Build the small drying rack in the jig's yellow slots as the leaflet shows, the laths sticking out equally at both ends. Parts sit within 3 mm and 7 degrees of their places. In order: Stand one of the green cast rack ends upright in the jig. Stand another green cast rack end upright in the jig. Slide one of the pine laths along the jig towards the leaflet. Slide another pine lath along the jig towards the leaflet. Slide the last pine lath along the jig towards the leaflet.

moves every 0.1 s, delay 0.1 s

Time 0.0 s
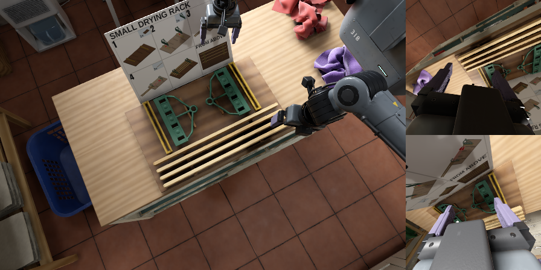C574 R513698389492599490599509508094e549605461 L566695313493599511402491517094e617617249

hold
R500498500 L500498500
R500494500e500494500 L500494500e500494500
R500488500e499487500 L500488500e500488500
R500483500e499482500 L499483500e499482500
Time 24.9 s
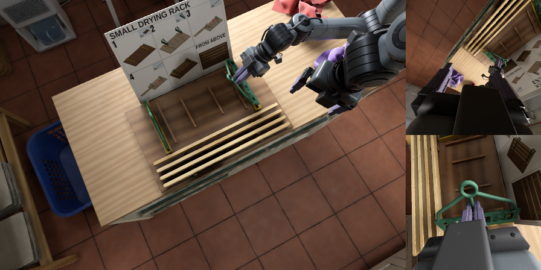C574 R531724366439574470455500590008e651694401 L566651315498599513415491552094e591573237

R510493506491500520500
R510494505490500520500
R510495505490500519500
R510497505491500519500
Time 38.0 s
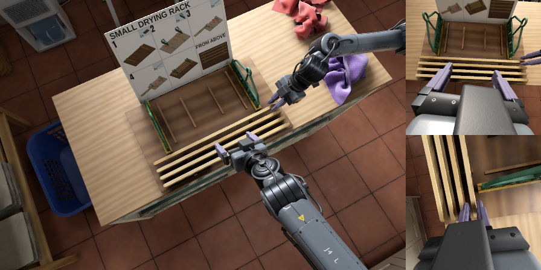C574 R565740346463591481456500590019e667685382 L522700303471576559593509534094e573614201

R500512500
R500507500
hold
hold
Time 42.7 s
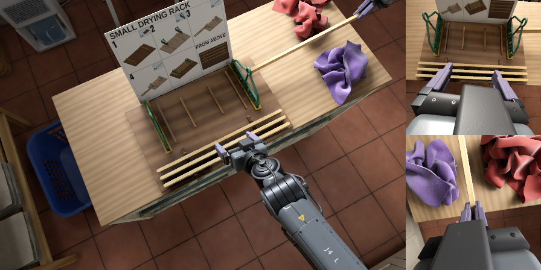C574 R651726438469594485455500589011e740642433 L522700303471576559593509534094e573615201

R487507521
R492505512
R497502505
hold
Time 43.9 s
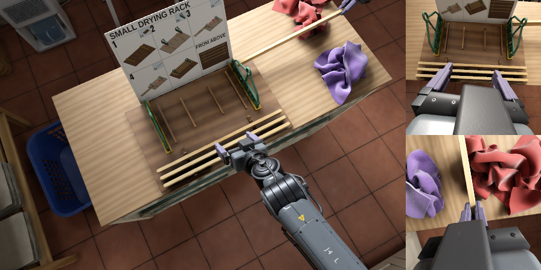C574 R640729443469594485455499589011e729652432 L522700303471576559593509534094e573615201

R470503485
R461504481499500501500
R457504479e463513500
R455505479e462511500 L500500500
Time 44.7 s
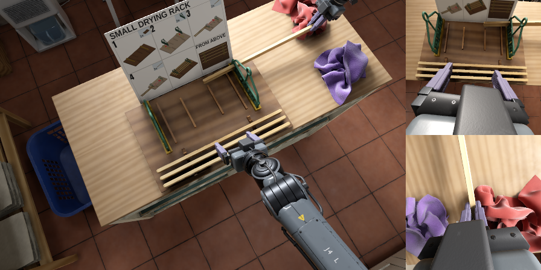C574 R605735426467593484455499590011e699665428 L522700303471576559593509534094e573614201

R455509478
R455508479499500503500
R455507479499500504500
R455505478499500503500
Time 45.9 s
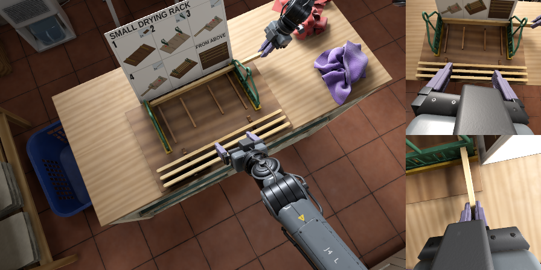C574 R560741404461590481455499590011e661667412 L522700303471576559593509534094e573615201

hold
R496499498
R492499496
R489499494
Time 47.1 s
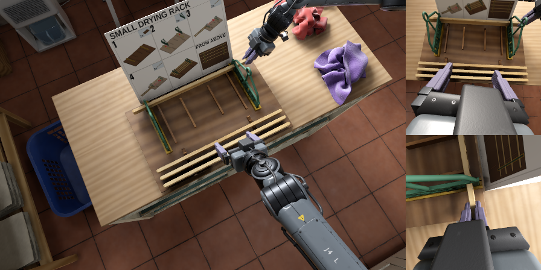C574 R543741395461590481455499590011e641658400 L522700303471576559593509534094e573615201

hold
hold
R500500500500500500513
hold
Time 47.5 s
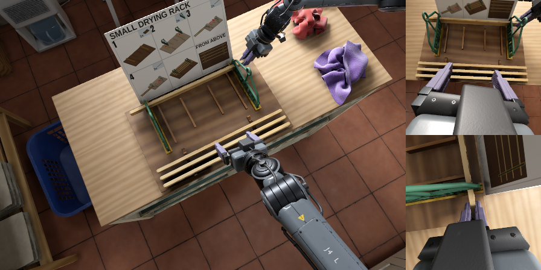C574 R542741394461590481455499590011e640657399 L523700303471576559593509534094e573614201

hold
hold
hold
R500500500
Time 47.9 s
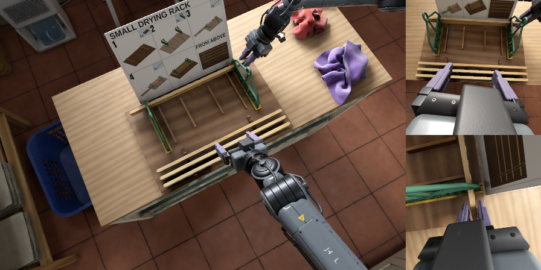C574 R542741394461590481455499590024e640657399 L522700303471576559593509534094e573614201

hold
hold
R503486501
R508474498500500500494
R515475485
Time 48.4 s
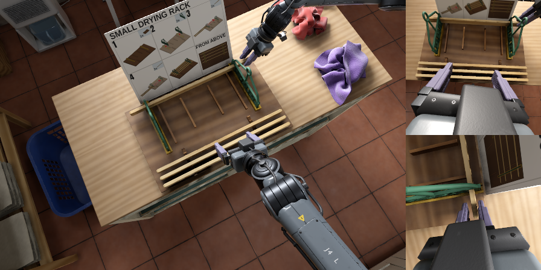C574 R543735394461590482456499590024e644659403 L522700303471576559593509534094e573614201

R520484466
R523493455499500499500
R523499452
R523502451
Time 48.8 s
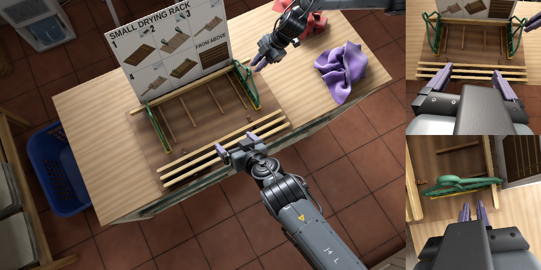C574 R553731377461590481456500590018e654669402 L522700303471576559594509534094e573614201

R523502450
R523501450
R523501451
R521502454499500499500
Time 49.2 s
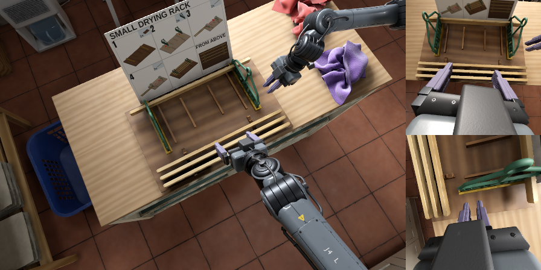C574 R563731355461590481456500590018e661677396 L523700303471576559593509534094e573614201

R519502459
R514501469
R510500479
R505500490
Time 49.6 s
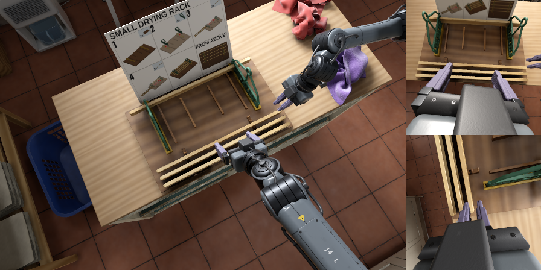C574 R570732341462590481456501590018e664681390 L523700303471576559593509534094e573614201

hold
hold
R497509500501500500500
R494517499
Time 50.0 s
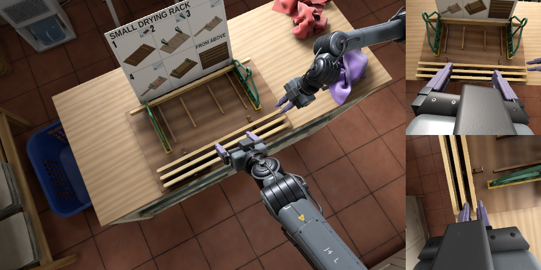C574 R570733340462591481456500590018e664681390 L523700303471576559593509534094e573614201

R495520498
R498519499
R500516501
R500512501500500500500
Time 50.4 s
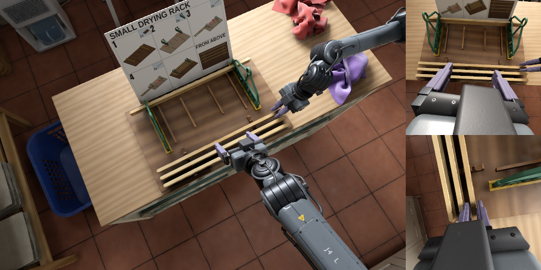C574 R569741340462591481456500590018e664681390 L523700303471576559593509534094e573614201

R499507500
hold
R500500500
R500500501500500500482
hold
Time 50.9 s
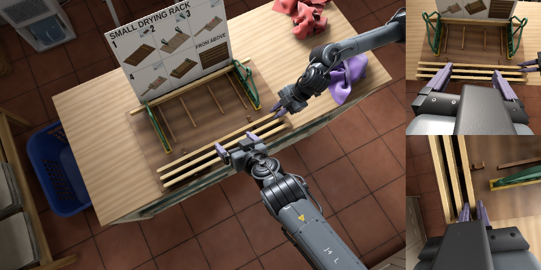C574 R569743340462591481456500590018e664681390 L523700303471576559593509534094e573614201

hold
hold
hold
hold
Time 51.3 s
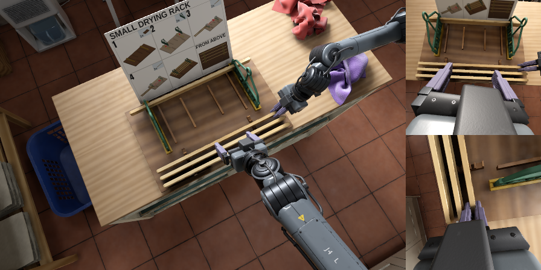C574 R569743340462591481456500590011e664681390 L523700303471576559593509534094e573614201

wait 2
R501490500e499498503
R504480501
R510473505499500502500
R519474510498500502500
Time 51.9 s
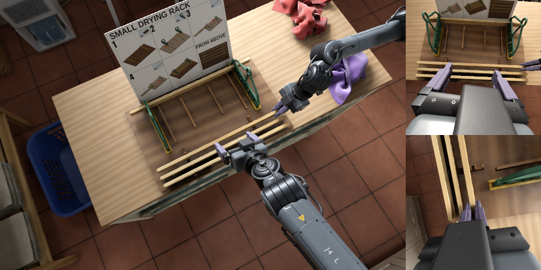C574 R570737340462591482456500590011e665681392 L522700303471576559593509534094e573614201

R531482518498500501500
R540491523
R545496525
R545497526
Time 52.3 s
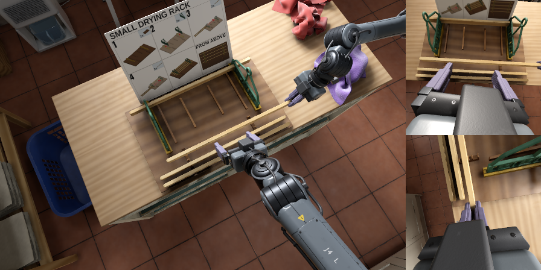C574 R582731347461590480456501590011e675683397 L522700303471576559594509534094e573614201

R544497526
R545498526500500499500
R545498526
R544497526
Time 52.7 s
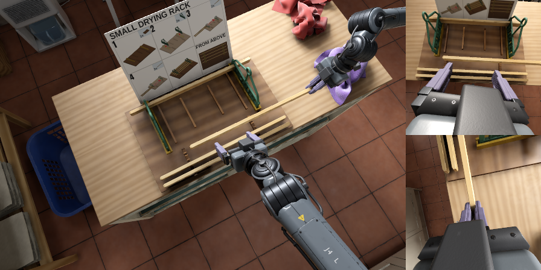C574 R604729361461590480456501590011e699682409 L523700303471576559594509534094e573614201

R545497526
R545497526501500499500
R545497526
R544496526
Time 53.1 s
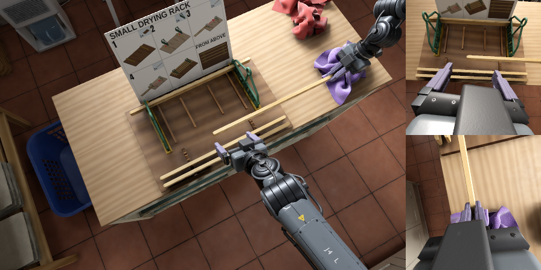C574 R624728372462591481456501590011e720673418 L523700303471576559594509534094e573614201

R544497526
R544497526
R545497526
R545497527500500499500
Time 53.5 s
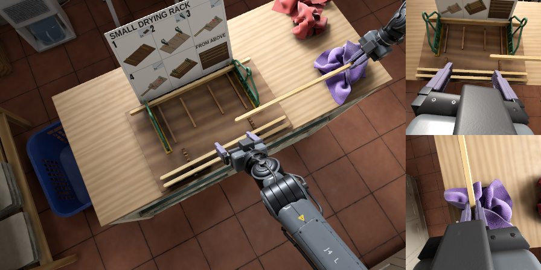C574 R643726384462591481456501590011e742652425 L523700303471576559594509534094e573614201

R544497527e524424523
R543497527e509412527
R538498532
R528500538501500499500
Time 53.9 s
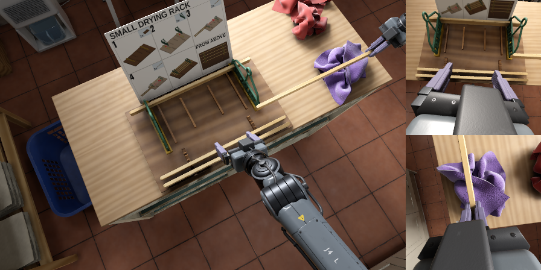C574 R663725396463591481456501590011e746617436 L523700303471576559594509534094e573615201

R508503544
R490506547501500499500
R479509546501500499500
R476512544
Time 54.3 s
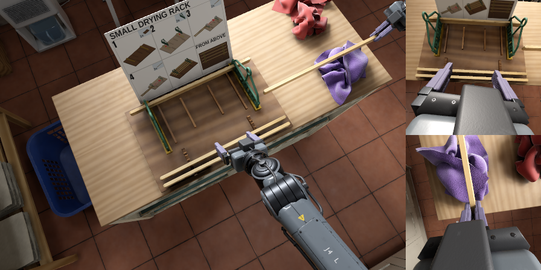C574 R664727416465592482455501589011e746617436 L523700303471576559593509534094e573614201

R477514539500501500500
R480515532
R485514523
R491511514
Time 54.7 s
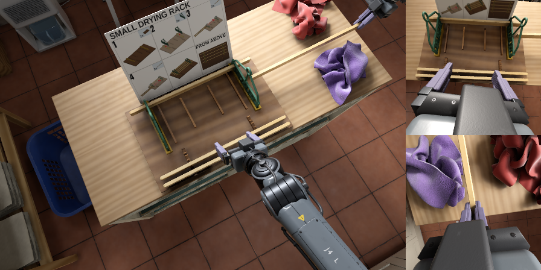C574 R655733431466592482455501590011e744638432 L522700303471576559593509534094e573614201

R496505507
R499501502500500500500
hold
hold
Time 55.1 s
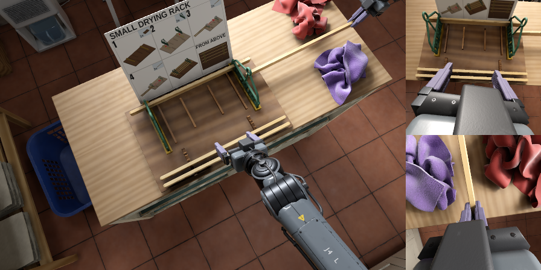C574 R653735434467593482456501590011e743641432 L523700303471576559593509534094e573614201

R495500498500500502500
R491500496
R488500494
R486500494
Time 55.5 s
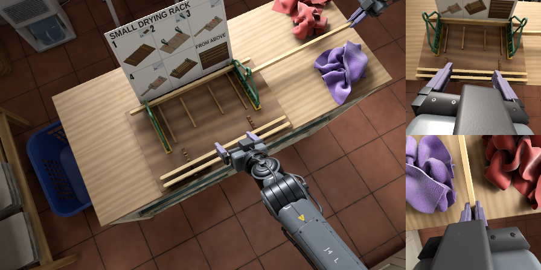C574 R651735433466592482456500590011e741643431 L523700303471576559593509534094e573615201

R486500494
R485500493
R478500489
R469501485
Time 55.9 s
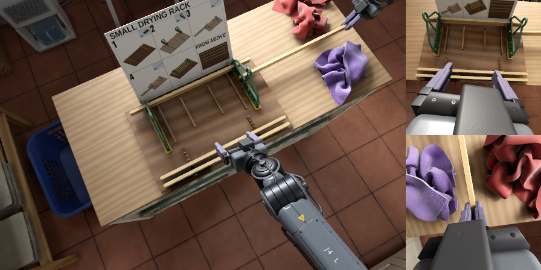C574 R644736430466592483456500590011e736650430 L523700303471576559593509534094e573614201

R461502481
R456502479499500502500
R454502478
R454503478
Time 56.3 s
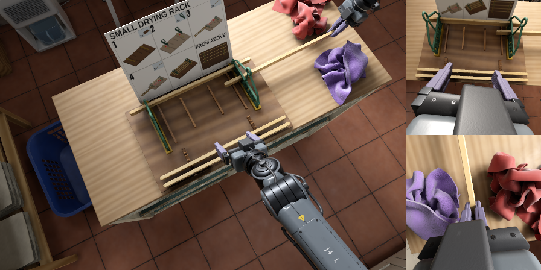C574 R627737421465592482456501590011e721662427 L523700303471576559593509534094e573615201

R455504478499500502500
R455504478
R455504478499500502500
R454504479
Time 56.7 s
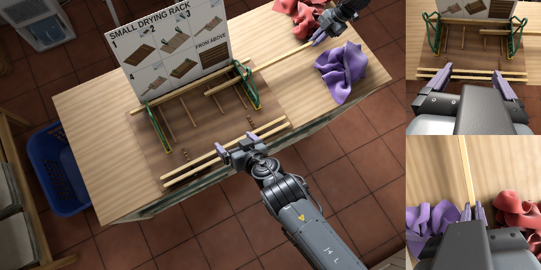C574 R607738411464591482456501590011e703671423 L523700303471576559593509534094e573615201

R454503479500500502500
R455502478500500502500
R455502478499500502500
R455501479
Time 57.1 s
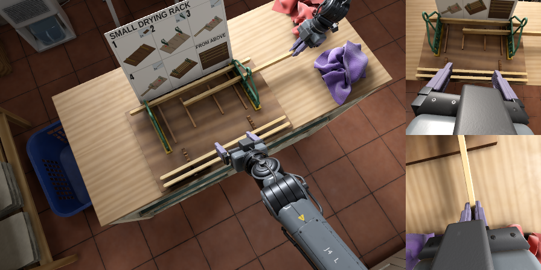C574 R587740401463591481456500590011e685674417 L523700303471576559593509534094e573615201

R458501480
R463500482
R474500487500500502500
R483500492
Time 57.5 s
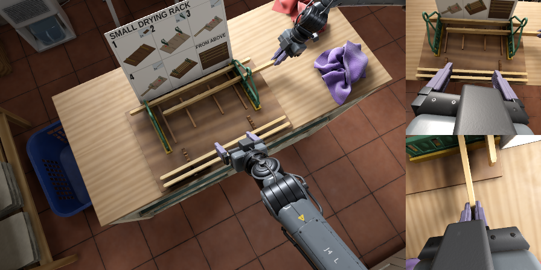C574 R569741392462590481455500590011e670673410 L522700303471576559593509534094e573614201

R492500496
hold
hold
hold
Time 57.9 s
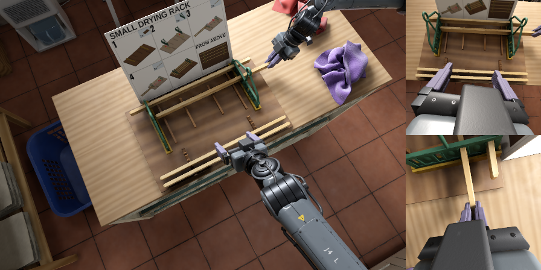C574 R566741391461590481456500590011e668673410 L523700303471576559593509534094e573614201

R496500498499500500500
R492499495
R489499494
R488500494
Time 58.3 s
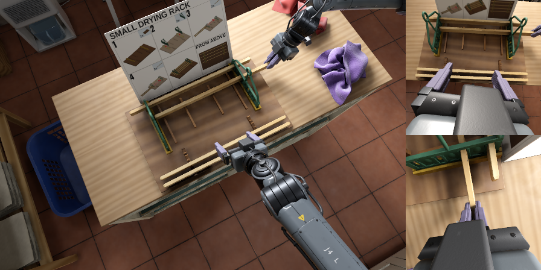C574 R564741390462590480456501590011e665672408 L522700303471576559593509534094e573614201

R484499492
R479499490
R474499488
R473499487
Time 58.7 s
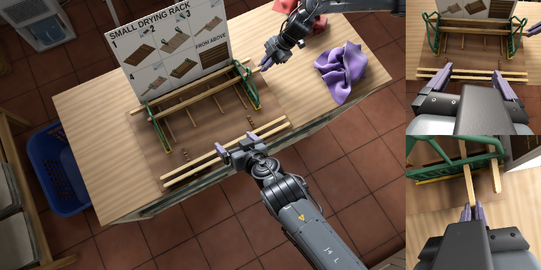C574 R556741386462590480456501590011e656669404 L523700303471576559593509534094e573615201

R478499489
R486500493
R493500497
hold
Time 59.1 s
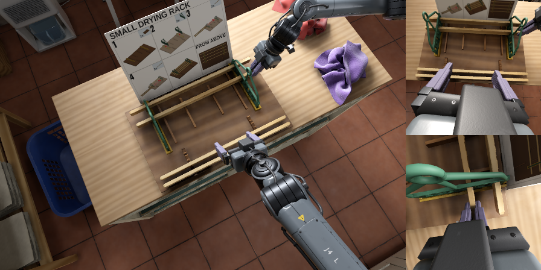C574 R548741382462590481456501590011e649666399 L522700303471576559593509534094e573614201

hold
hold
R500500500500500500513
hold
hold
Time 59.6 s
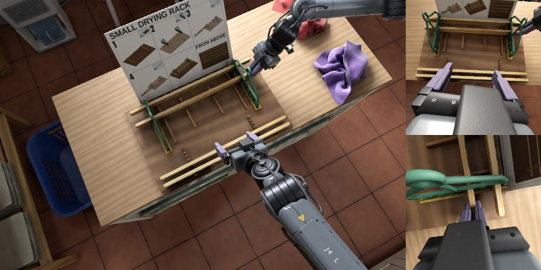C574 R548741382462590481456501590011e649666399 L523700303471576559593509534094e573614201

hold
hold
hold
hold
hold
